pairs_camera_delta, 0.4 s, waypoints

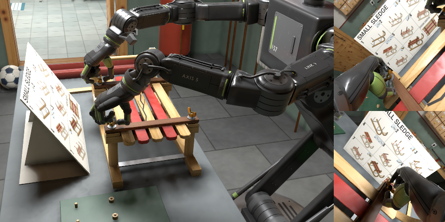R -229 -94 1257, -3 86 51, -89 21 -41, 17, tips 17 25 107, 17 69 108, 6 44 75, -10 40 66, -22 39 60. L -151 40 1023, -4 87 50, 100 4 0, 17, tips 17 -25 106, 17 -69 108, 6 -44 74, -10 -40 66, -21 -39 60. Base. Camera 703, 4 -87 -49

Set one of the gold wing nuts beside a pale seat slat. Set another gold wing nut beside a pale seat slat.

R: position x=+0 y=+0 z=+0 rotation rx=-0.2 ry=-0.1 rz=-0.1 grip=-9 thumb thumb_x=+0 thumb_y=+5 thumb_z=+0 index index_x=+1 index_y=-8 index_z=+0 middle middle_x=+0 middle_y=+0 middle_z=+0 ring ring_x=+0 ring_y=+0 ring_z=-1 little little_x=+0 little_y=+0 little_z=+1 | L: position x=+0 y=+0 z=+0 rotation rx=+0.0 ry=+0.1 rz=+0.2 grip=-8 thumb thumb_x=+1 thumb_y=-5 thumb_z=+0 index index_x=+1 index_y=+7 index_z=+0 middle middle_x=+0 middle_y=-1 middle_z=+0 ring ring_x=+0 ring_y=+0 ring_z=+0 little little_x=+0 little_y=+0 little_z=+0 | base forward=+0 left=+0 turn_left=+0.0
